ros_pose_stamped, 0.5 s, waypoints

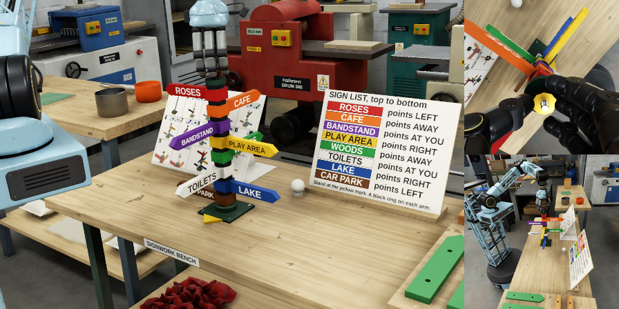R 611 142 421, -1 -3 -100, -59 -80 3, 24, tips 0 -21 175, 30 13 176, 0 26 179, -30 14 176. Base. Camera -79 -1100 711, 47 81 -36, 85 -53 -7
pose: {position: {x: 0.6109, y: 0.1425, z: 0.4207}, orientation: {x: 0.950, y: -0.312, z: 0.000, w: 0.018}}
gripper: {position: 0.0244}
thumb: {thumb_x: 0.0000, thumb_y: -0.0214, thumb_z: 0.1750}
index: {index_x: 0.0303, index_y: 0.0132, index_z: 0.1764}
middle: {middle_x: 0.0000, middle_y: 0.0264, middle_z: 0.1794}
ring: {ring_x: -0.0303, ring_y: 0.0138, ring_z: 0.1760}
base: {forward: 0.0000, left: 0.0000, turn_left: 0.000}

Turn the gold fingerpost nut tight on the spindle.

pose: {position: {x: 0.6106, y: 0.1420, z: 0.4206}, orientation: {x: 0.724, y: -0.690, z: -0.010, w: 0.013}}
gripper: {position: 0.0093}
thumb: {thumb_x: 0.0000, thumb_y: -0.0139, thumb_z: 0.1723}
index: {index_x: 0.0303, index_y: 0.0133, index_z: 0.1764}
middle: {middle_x: 0.0000, middle_y: 0.0120, middle_z: 0.1751}
ring: {ring_x: -0.0303, ring_y: 0.0136, ring_z: 0.1764}
base: {forward: 0.0000, left: 0.0001, turn_left: 0.000}
